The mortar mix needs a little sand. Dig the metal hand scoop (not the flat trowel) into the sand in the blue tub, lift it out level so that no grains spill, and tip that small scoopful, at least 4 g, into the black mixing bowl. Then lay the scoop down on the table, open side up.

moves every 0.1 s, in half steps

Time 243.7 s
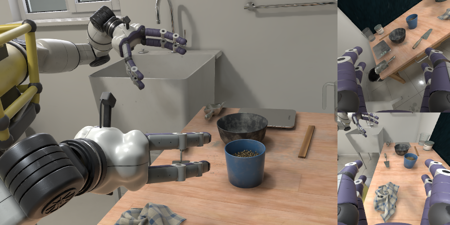C521 R480590429536535586593499462202t529383735i529616735m471616735r471384735e354627348 L483585603568549445427537443202t529617735i529383734m471383734r471617734e392598748

Rt500501500i500499500m500499500r500501500
R501498508494502502500t500512500i500488500m500488500r500512500 L499500516
R502492522486504505500 L499500540
R501484540477508508500t500510499i500489499m500489499r500511499 L497498566
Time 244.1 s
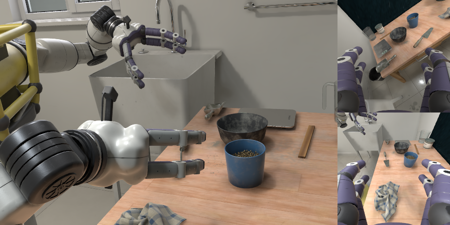C521 R480589432536541584592499461184t529395735i529605735m471605735r471395735e354623347 L483585608568549445427537443202t529617735i529383735m471383735r471617734e388597750

R504484552471510508500t500506499i500490499m500490499r500510499 L496500583
R501488546475508508500t500505500i500489500m500489500r500511500 L497498572
R500492530482506505500t500506500i500488500m500488500r500512500 L500500548
R501496516490504503500t500508500i500488500m500488500r500512500 L502502524
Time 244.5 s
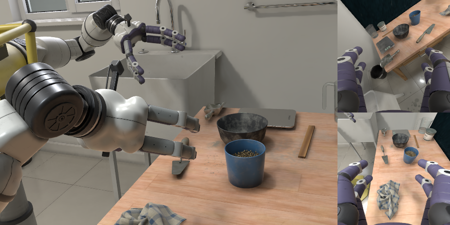C521 R481588440538557573590497456162t529403734i529591735m471591735r471409735e356602339 L483585621567549445427537443202t529617735i529383735m471383735r471617734e370591759

R503498514494502500500t500508500i500488500m500488500r500512500e499456490 L499502518
R503496518494500500500t500508500i500488500m500488500r500512500e497448488 L500500520
R501496516494500500500t500508500i500488500m500488500r500512500e493442488 L500498520
R501496514492502501500t500509500i500488500m500488500r500512500e499444492 L500500520
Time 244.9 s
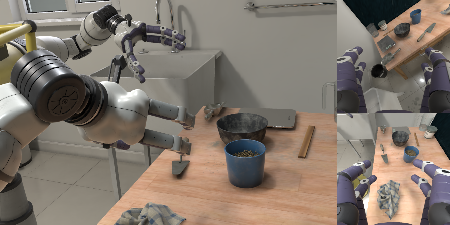C521 R481588443538561570589496455136t529414734i529575734m471575734r471425734e355591337 L483585625568549445427537443202t529617735i529383734m471383735r471617734e366589761

R501496514492502503500t500510500i500488500m500488500r500512500e508456495 L498500520
R501496516492502503500t500510500i500488500m500488500r500512500e510466497 L500500520
R503498516492502503500t500510500i500488500m500488500r500512500e518484501 L502500522
R502496522490502503500t500510500i500488500m500488500r500512500 L498500526
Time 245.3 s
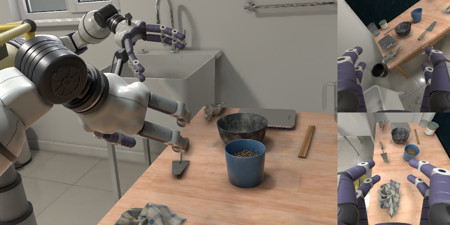C521 R481587446538565565589495454108t529427734i529561734m471561734r471439734e358584337 L482585629568549445427537443202t529617735i529383735m471383735r471617734e360586763

R504498530488504503500t500511500i500488500m500488500r500512500 L498502532
R505496534486504503500t500512500i500488500m500488500r500512500 L501500536
R503496534484502503500t500512500i500488500m500488500r500512500 L499498536
R505496536484502503500t500512500i500488500m500488500r500512500 L499500538
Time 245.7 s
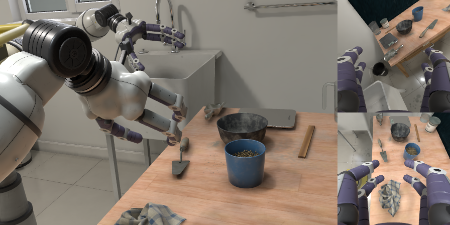C521 R482587452538572558588492452078t529442734i529546735m471546735r471454735e372590341 L483585636568549445427537443202t529617735i529383735m471383735r471617734e351580765

R507498546482502505500t500512500i500488500m500488500r500512500 L499500544
R506496554478502506500t500512500i500488500m500488500r500512500 L498500548
R509494560476504506500t500512500i500488500m500488500r500512500 L498500552
R509496569474504506500t500512500i500495500m500495500r500505500 L498500552
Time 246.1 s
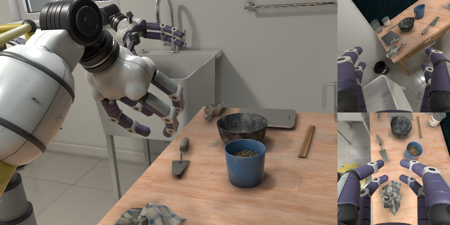C521 R484586463537581545586488451047t529458734i529531735m471531735r471469735e394592350 L482585646568549445427537443202t529617735i529383735m471383735r471617734e340572767

R512498579470502506500t500512500i500495500m500495500r500505500 L498500550
R515500591468502506500t500512500 L499500544
R516500601466502507500t500503499i500491498m500491498r500509498 L500500526
R514500607466502505500t500503500i500499500m500499500r500501500 L499500508
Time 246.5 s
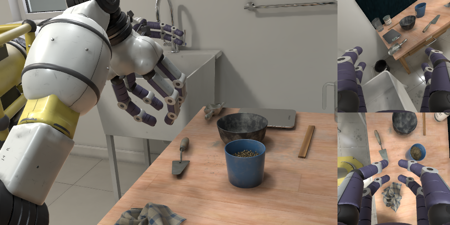C521 R487586481534591526586481453030t529469734i529525734m471525734r471475734e423586370 L482585653567549445426537443202t529617735i529383735m471383735r471617734e331564767

R517504615466502503500t500508498i500489497m500489497r500511497
R519506617468502502500t500518495i500479492m500479492r500521492
R519510617470500502500t500500501i500503501m500503501r500496501e586426626
R519512617474498502500e563404614 Le494496500
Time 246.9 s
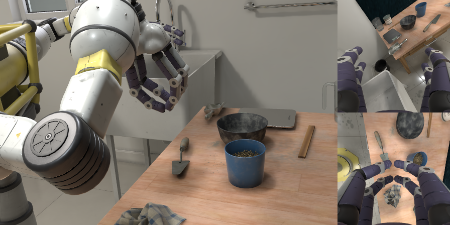C521 R491588503531595503586473457014t529478733i529518732m471518732r471482732e446573398 L482585653568550445427537443202t529617735i529383735m471383735r471617734e331564767

R519512619476498500500i500515505m500515505e546386603
R519512619480498498500e532376604
R519516617482496497500e520374605
R519518613484496497500e508378606
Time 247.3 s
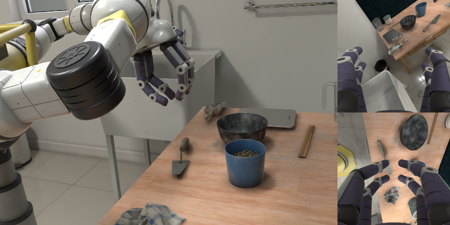C521 R495591526530594485587466464029t529473735i529527734m471528735r471472734e454547423 L482585653568550445427537443202t529617735i529383735m471383735r471617734e331564767

R520520611488496497500e496380607
R521522613490496497500e489390615
R521522615492494495500e479396620
R523524613494494494500e473410624
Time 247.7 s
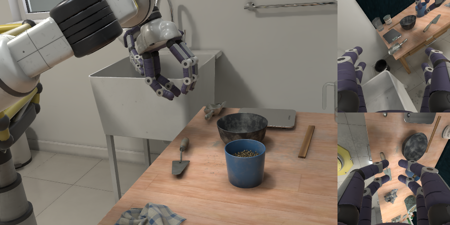C521 R499595549532591473587461469029t529473735i529527734m471528735r471472734e453523451 L482585653568550445427537443202t529617735i529383735m471383735r471617734e331564767

R522526609495494492500e481450622
R524530610495494492500e493494617
R524536608497494490500e498520608
R524540610499494488500e494524609
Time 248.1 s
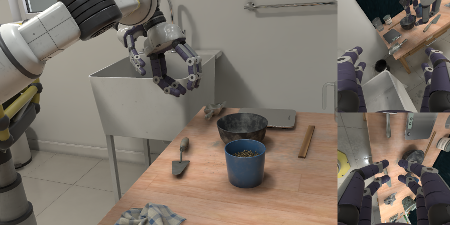C521 R505601570536588468585455473029t529473735i529527734m471528735r471472734e450518479 L482585653568550446427537443202t529617735i529383735m471383735r471617734e331564767

R524542606501492486500e491526597
R526548604503492482500
R527556596506490479500
R526560584508490477500
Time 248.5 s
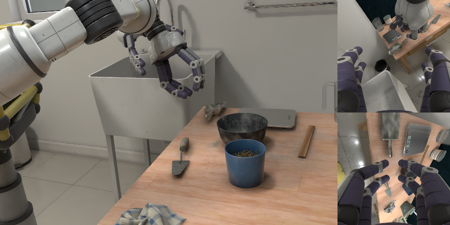C521 R511610591546583469581446476029t529473735i529528734m471528735r471472734e447525501 L482585653568549445427537443202t529617735i529383735m471383735r471617734e331564767

R523556564508490479500e506542528
R517548545509492485500e511540509
R510530525
hold
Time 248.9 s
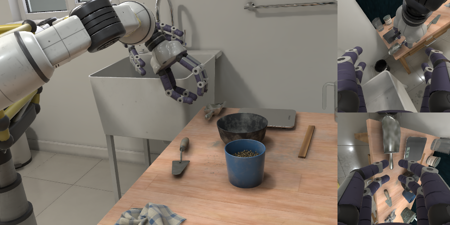C521 R514618599554579472576440477029t529473735i529528734m471528735r471472734e448532507 L482585653568549445427537443202t529617735i529383735m471383735r471617734e331564767

R500502502
R500502498504498500500
R500504500
hold
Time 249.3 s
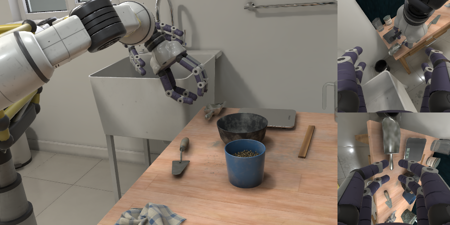C521 R514618599555580474576440477029t529473735i529528734m471528735r471472734e448532506 L482585653568549445427537443202t529617735i529383735m471383735r471617734e331564767

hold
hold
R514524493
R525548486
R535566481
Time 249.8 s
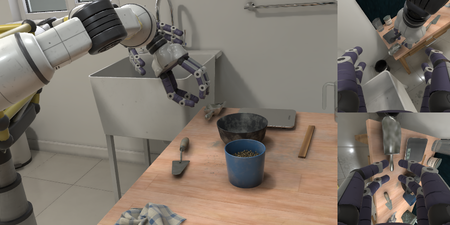C521 R517622597555580474576440476029t529473735i529528734m471528735r471472734e449534505 L482585653568549445427537443202t529617735i529383735m471383735r471617734e331564767

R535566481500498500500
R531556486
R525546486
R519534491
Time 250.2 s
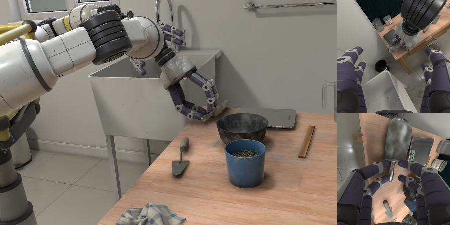C521 R523634594555580474577440477029t529473735i529528734m471528735r471472734e452541504 L482585653568549445427537443202t529617735i529383735m471383735r471617734e331564767

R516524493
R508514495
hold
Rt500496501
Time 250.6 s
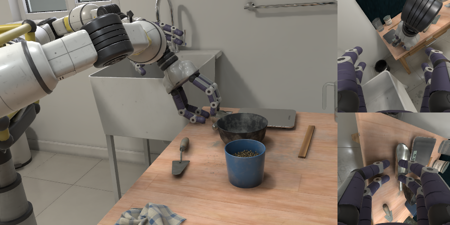C521 R525637593555580475577440477026t530476733i529528734m471528735r471472734e453543503 L482585653568549445427537443202t529617735i529383735m471383735r471617734e331564767

Rt500495501
R500500498t500494502
R493484490t500494502
R487466481t500494502
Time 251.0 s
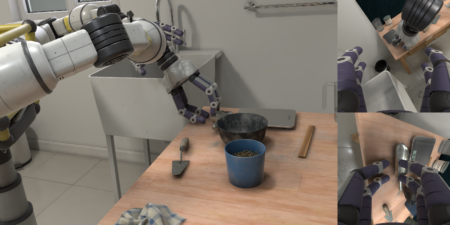C521 R525636593555580475577440477030t530472735i529528734m471528735r471472734e453542502 L482585653568549445427537443202t529617735i529383735m471383735r471617734e331564767

R487460461498498500500t500497501
R494468442t500501500
R505482427500498502500t500503499
R510496425
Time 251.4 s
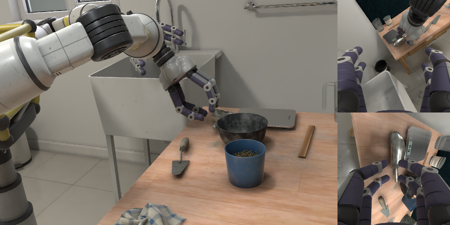C521 R523630582556579476576439478031t530471735i529528734m471528735r471472734e454535490 L482585653568549445427537443202t529617735i529383735m471383735r471617734e330563767

R517510433
R520522444
R521528458
R518526471
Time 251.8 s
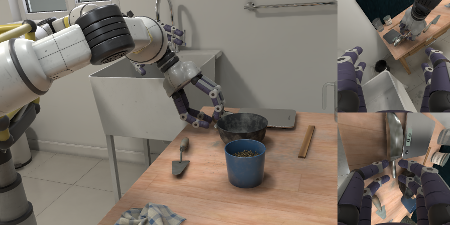C521 R527633570555580477577440479030t530472734i529528734m471528735r471472734e456536479 L482585653568549445427537443202t529617735i529383735m471383735r471617734e330563767

R515524483
R511520491
R508512497
hold
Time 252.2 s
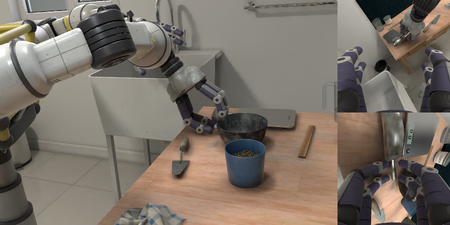C521 R529637568555580476577440478028t530474733i529528734m471528735r471472734e457538477 L482585653568549445427537443202t529617735i529383735m471383735r471617734e331564767

R500504500t500497501
Rt500497502
Rt500496502
hold
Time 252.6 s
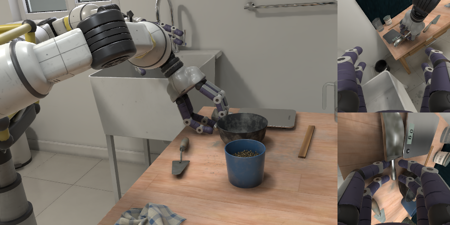C521 R529637568555580476577440478027t530475734i529528734m471528735r471472734e457538477 L482585653568549445427537443202t529617735i529383735m471383735r471617734e331564767

Rt500495502
R502506498t500502501i500495500m500495500r500505500
R504512498498502500500t500503501
R504514498498504500500t500504501i500495500m500495500r500505500
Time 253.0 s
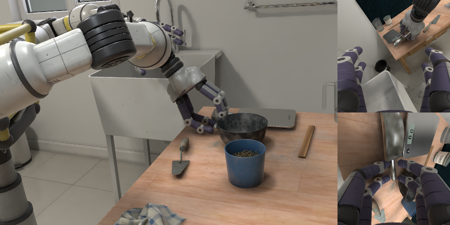C521 R529638568555580476577440478020t530479734i529524735m471524735r471475734e457538477 L482585653568549445427537443202t529617735i529383735m471383735r471617734e331564767

R502510498t500497501i500495500m500495500r500505500
R502506498i500495500m500500499r500505500
R502506498i500495500m500501500r500501500
Rt500499501i500496499m500495499r500504499
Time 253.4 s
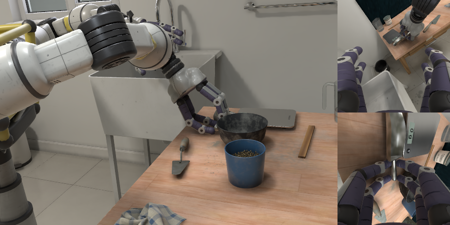C521 R530638568555580475577440477013t530481733i529520735m471524735r471479735e457539478 L482585653568549445427537443202t529617735i529383735m471383735r471617734e331564767

Rt500510497i500481492m500478492r500520492
Rt500521491i500467483m500464483r500534483
Rt500525488i500460479m500459479r500542478
hold
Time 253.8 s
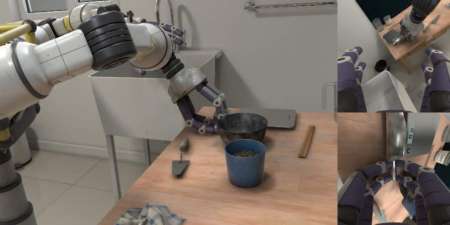C521 R530639567555580475577440477008t530484732i529518734m471520734r471480734e457539478 L482585653568549445427537443202t529617735i529383735m471383735r471617734e331564767

R500496500t500523489
R500476498
R500450494i500462480
R501424486
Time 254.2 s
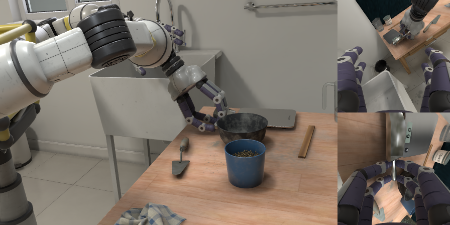C521 R530634567555580475577440478008t530484732i529517734m471520734r471480734e457536477 L482585653568549445427537443202t529617735i529383735m471383735r471617734e331564767

R502414472500498498500
R505410456498496498500
R505412439496494496500
R507416429494492496500
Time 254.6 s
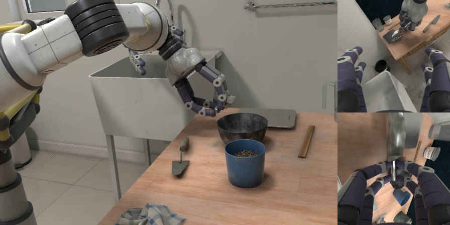C521 R530616559557578476576438481008t530484732i529517734m471520734r471480734e454526467 L482585653568549445427537443202t529617735i529383735m471383735r471617734e330563767

R508424419494492496500
R507434413494494496500
R509442407494494496500
R511446403494494496500
